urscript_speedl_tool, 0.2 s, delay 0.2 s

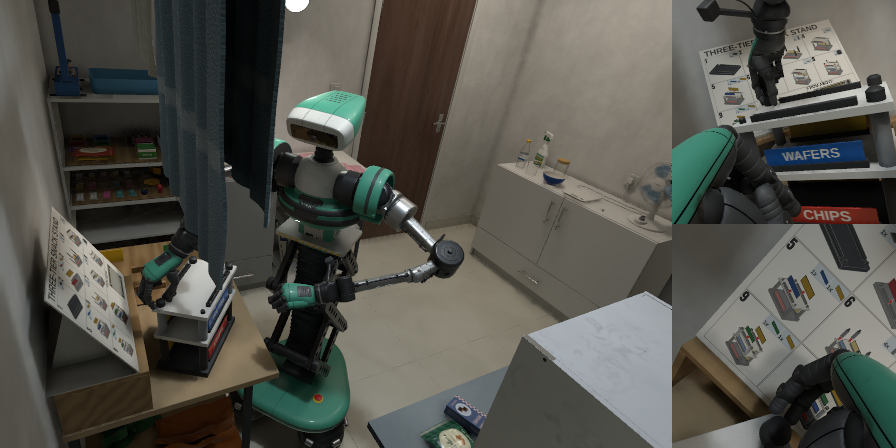R -367 774 905, -1 100 -4, -77 -3 -64, 28, tips 14 25 124, 24 69 126, 6 68 125, -10 41 60, -22 40 53. L -79 828 1009, -62 76 21, 76 52 39, 0, tips 21 -44 80, 18 -47 124, 6 -44 74, -10 -40 66, -22 -38 60. Base. Camera 1014, 6 47 88, 99 -13 0

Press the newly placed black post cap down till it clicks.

speedl(in_tool([0.002, -0.003, -0.031, 0.00, 0.00, 0.00]), a=5) # right
rq_move(163) # right
set_thumb([0.001, -0.006, -0.001]) # right
set_index([0.000, 0.000, 0.000]) # right
set_middle([0.000, 0.000, 0.000]) # right
set_ring([0.000, -0.002, 0.004]) # right
set_little([0.000, 0.000, 0.000]) # right
speedl(in_tool([0.000, 0.000, 0.000, 0.00, 0.00, 0.00]), a=5) # left
rq_move(255) # left
set_thumb([0.000, 0.000, 0.000]) # left
set_index([0.000, 0.000, 0.000]) # left
set_middle([0.000, 0.000, 0.000]) # left
set_ring([0.000, 0.000, 0.000]) # left
set_little([0.000, 0.000, 0.000]) # left
set_base([0.000, 0.000, 0.00])
